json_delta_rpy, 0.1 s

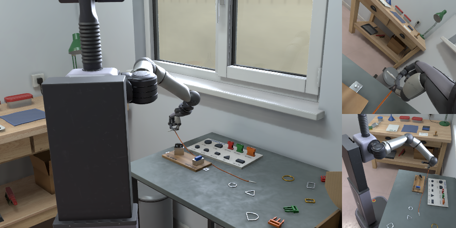R 531 -281 88, -9 12 -99, 82 58 -1, 0, tips 15 34 91, 16 44 93, 5 38 53, -9 37 47. Base. Camera -1234 -214 742, 95 -3 -31, -4 -100 -2

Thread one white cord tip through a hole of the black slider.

{"arm": {"position": {"x": -5.8, "y": -5.4, "z": -6.1}, "rotation": {"roll": 0.2, "pitch": 0.2, "yaw": 7.3}, "grip": 0.01}}
